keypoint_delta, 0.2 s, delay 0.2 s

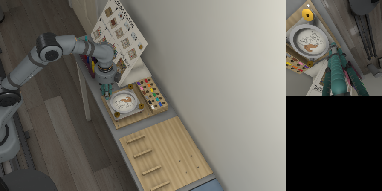R -123 1375 1010, -1 100 0, -82 -1 -58, 24. Base. Camera 2295, 3 81 59, 100 -4 0

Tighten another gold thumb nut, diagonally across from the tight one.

R502500501485500466520501531
